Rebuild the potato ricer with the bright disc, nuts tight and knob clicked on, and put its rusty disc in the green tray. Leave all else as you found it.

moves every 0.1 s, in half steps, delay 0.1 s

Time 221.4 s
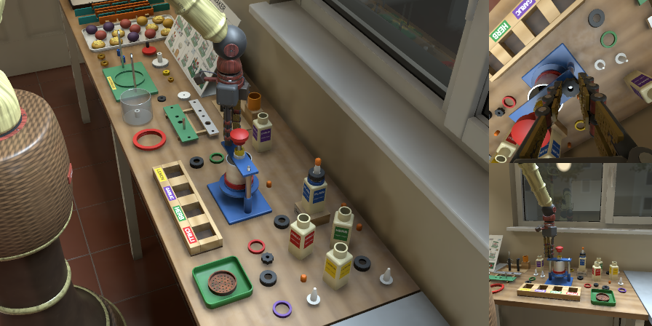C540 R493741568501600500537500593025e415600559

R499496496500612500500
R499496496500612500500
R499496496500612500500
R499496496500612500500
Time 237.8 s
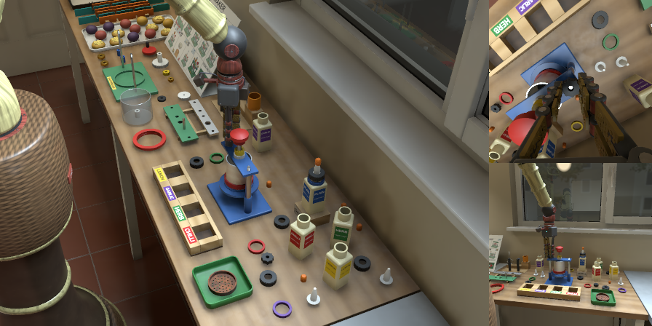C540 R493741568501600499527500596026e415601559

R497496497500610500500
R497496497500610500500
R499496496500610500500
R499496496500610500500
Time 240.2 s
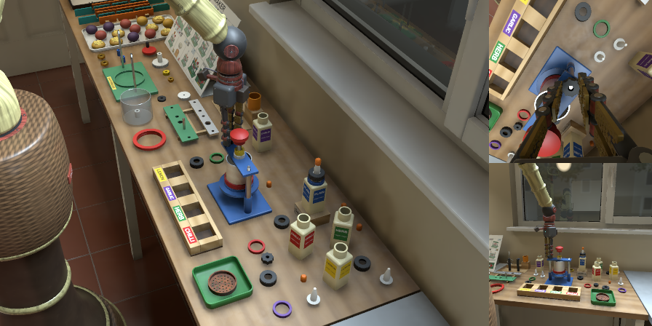C540 R493741568501600500564499577025e415601559

R499496499500610500500
R500496497500610500500
R500496497500610500500
R500496497500604500500
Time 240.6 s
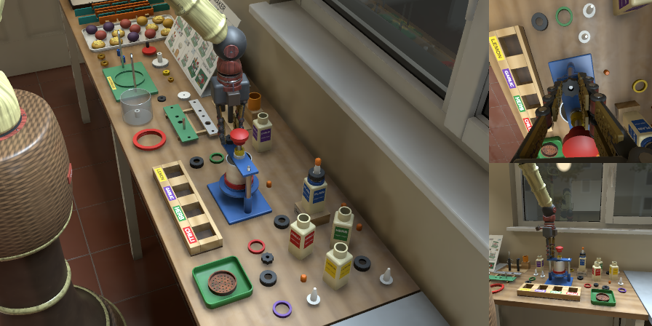C540 R493741568501600500600499505025e415601559

R500496497500564500500
R500496497500522500500
hold
hold
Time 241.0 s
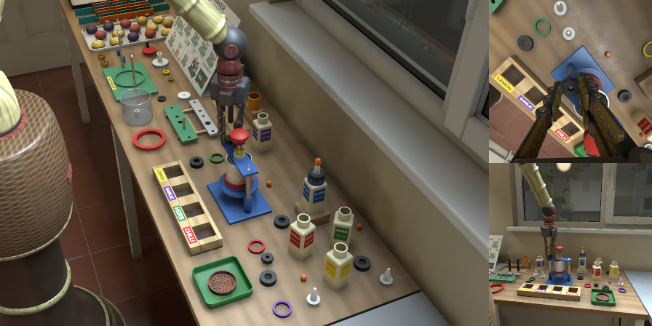C540 R493741568501600500597499476025e415601559

R499496496500498500510
R499496496500488500508
R499496496500450500500
R499496496500412500500
R500496497500396500500
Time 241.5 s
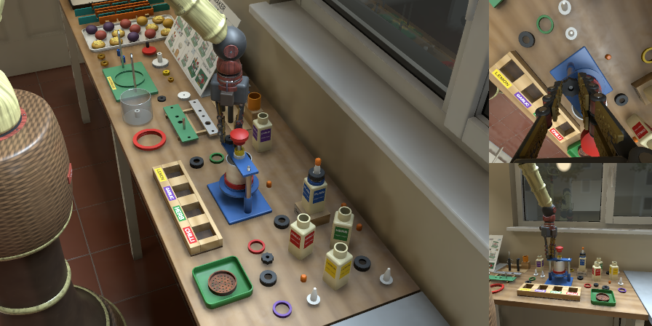C540 R493741568501600500600499500026e415601559

R499496499500392500500
R497498497500392500500
R497496497500392500500
R497496497500392500500
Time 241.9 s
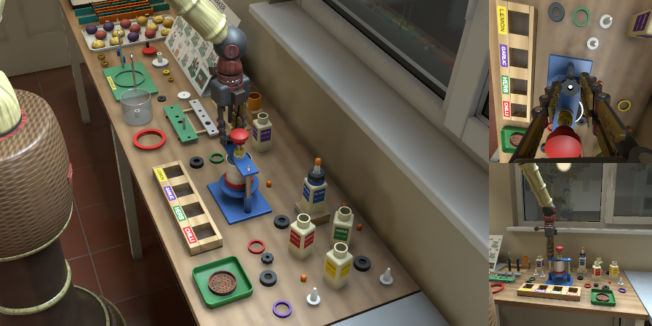C540 R493741568501600500569499573033e415601559

R499496499500400500485
R497498497500436500500
R497498497500476500500
R497496497500494500500
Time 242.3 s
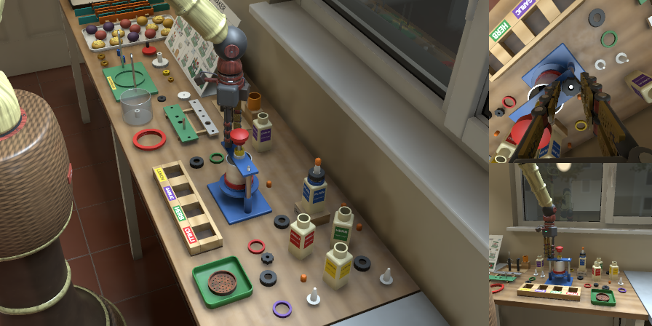C540 R493741568501600500516500599033e415601559

R499496499500504500500
R497496497500544500500
R497496497500588500500
R499496496500606500500
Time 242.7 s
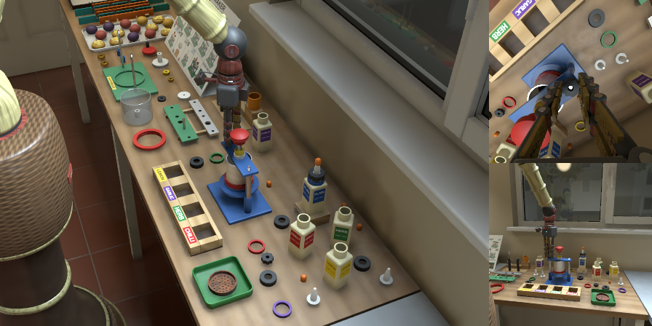C540 R493741568501600500537500593026e415601559

R499496496500610500492
R499496496499612499500
R499496496499610499500
R499496496500610500500
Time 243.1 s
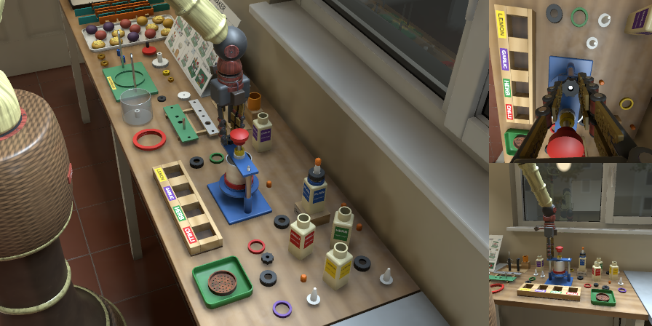C540 R493741568501600500594499535025e415601559

R499496496500604500500
R499496496500564500500
R499496496500522500500
hold
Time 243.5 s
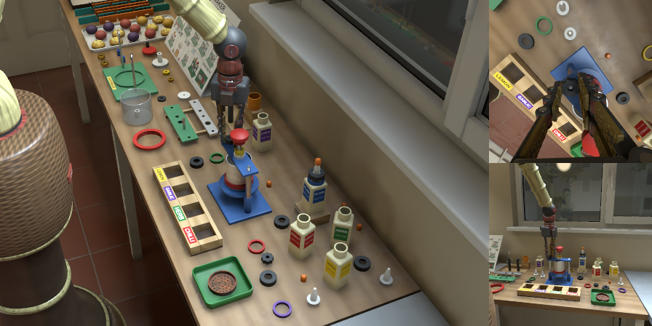C540 R493741568501600500597499477025e415601559

hold
R497496497
hold
hold
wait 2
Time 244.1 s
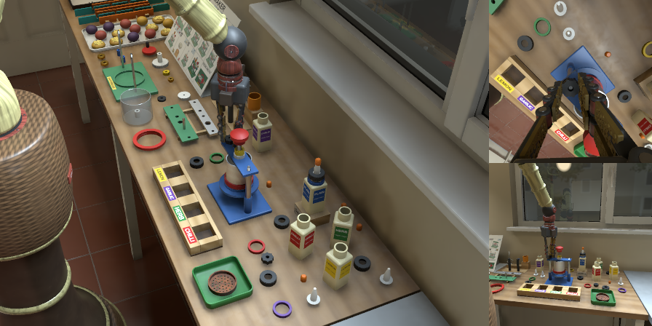C540 R493741568501600500597499476025e415601559

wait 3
R497496497500498500510
R499496496500490500508
R499496496500452500500
R499496496500412500500
R499496496500394500500
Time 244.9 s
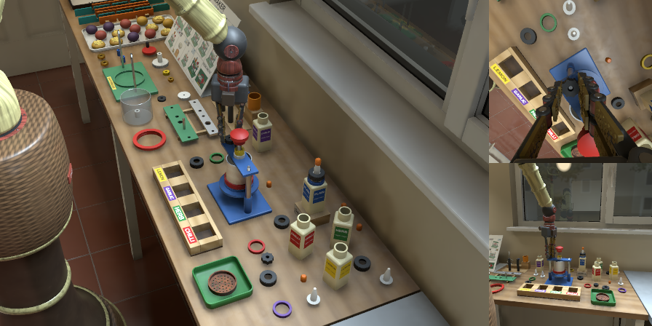C540 R493741568501600500599499510027e415601559

R499496496500392500500
R499496499500394500500
R499496499500394500500
R499496499500392500500
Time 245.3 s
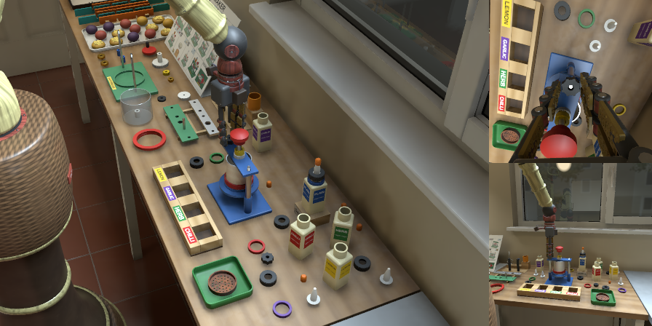C540 R493741568501600500561500579033e415601559

R497498497500400500485
R497498497500436500500
R497496497500474500500
R499496499500492500500
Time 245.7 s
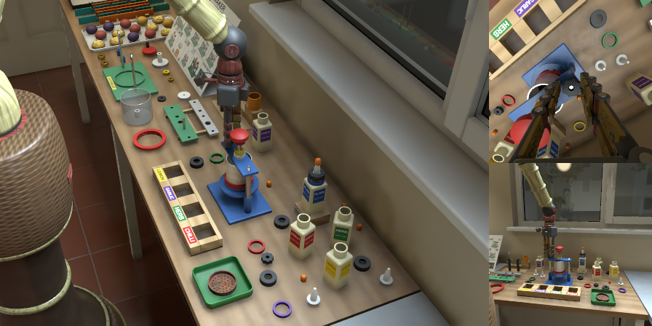C540 R493741568501600500517500599033e415601559

R499496499501504499500
R497498497500544500500
R497498497500588500500
R497498497500608500500
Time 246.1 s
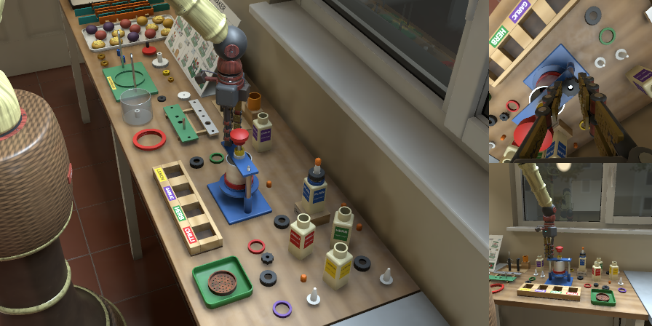C540 R493741568501600500546500589025e415601559

R497496497500612500492
R497496497500612500500
R499496499500612500500
R500496497500612497500
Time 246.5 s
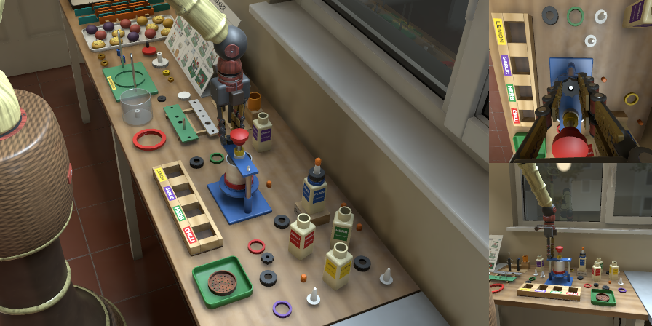C540 R493741568500600500597500526025e416601559

R500496494499606499500
R499496493500568500500
hold
hold
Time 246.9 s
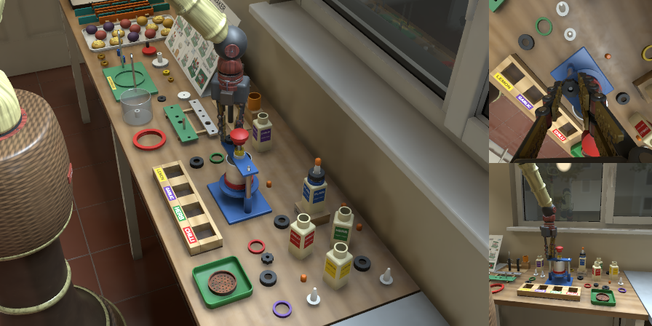C540 R493741568500600500598500478025e415601559

R497496494499504499500
hold
hold
R497496497500500500500
hold
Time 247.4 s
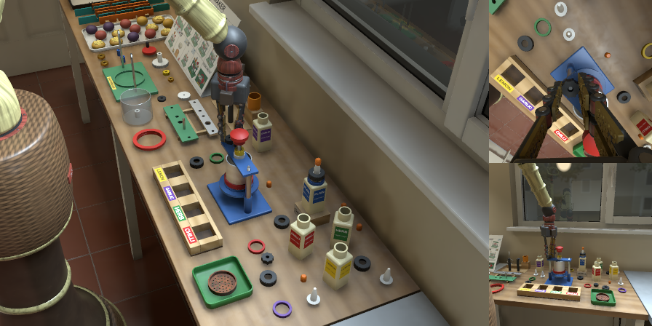C540 R493741568501600500597499477025e415601559

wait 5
R499496499
R497496497
hold
hold
hold
hold
R497496497500500500511
hold
hold
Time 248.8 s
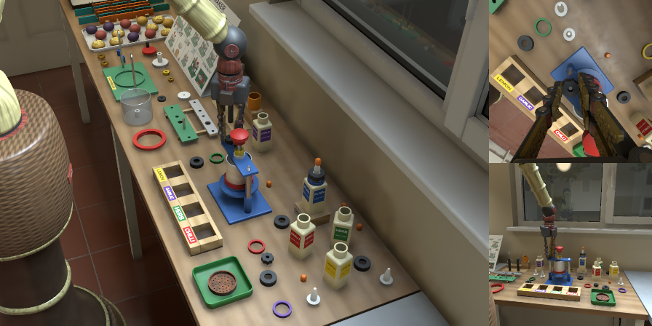C540 R493741568501600500597499477025e415601559

hold
hold
hold
hold
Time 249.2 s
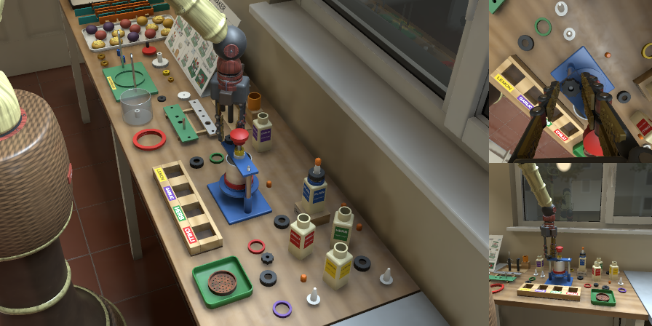C540 R493741568501600500597499477036e415601559

hold
R499492499500502500500
R499480496
R497458494500502500500
R497430494
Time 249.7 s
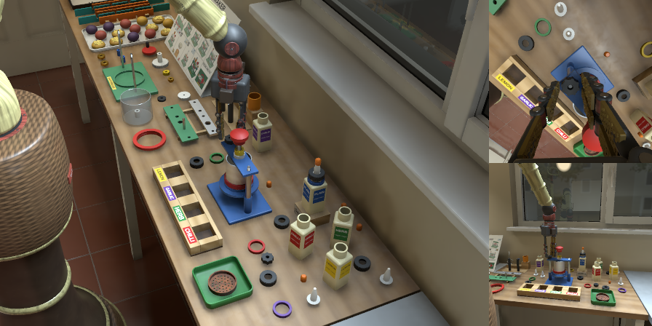C540 R493737568501600500597499476036e414599559

R499412496
R499408496
R503422486500496500503
R512444462500490500500
